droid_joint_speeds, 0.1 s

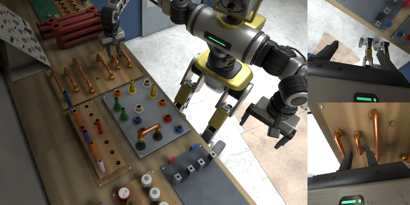R joints 83 102 -86 125 -90 87 -51, 280 -423 888, 0 0 -100, 96 -27 0, 36. L joints 110 75 -81 122 -69 111 -129, 320 310 1043, 0 0 -100, 0 -100 0, 110. Torso joints 351. Base. Camera 827 283 1682, -46 -37 -81, -66 75 4

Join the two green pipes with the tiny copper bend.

[-0.02, -0.01, -0.02, -0.02, -0.02, -0.04, -0.01, 0.67, 0.00, 0.00, 0.00, 0.00, 0.00, 0.00, 0.00, 0.00, 0.000, 0.000, 0.000, 0.00]
